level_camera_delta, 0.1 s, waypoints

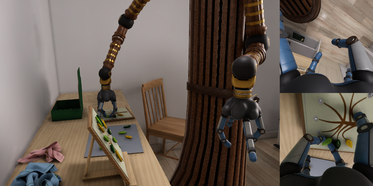R -233 512 1527, 0 100 0, 93 1 -37, 18, tips 0 -17 178, 116 0 177, 0 20 178, -116 0 177. L 357 401 824, 0 100 0, 99 0 -10, 56, tips 0 38 179, 146 0 157, 0 -38 179, -146 0 158. Base. Camera 545, -1 23 97, 100 3 0

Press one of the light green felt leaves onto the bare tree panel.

R501505500499500499486t500501500i500500499m500499500r500500499 L500500500500501500499t500499500i500500500m500500500r500500500 B500500500
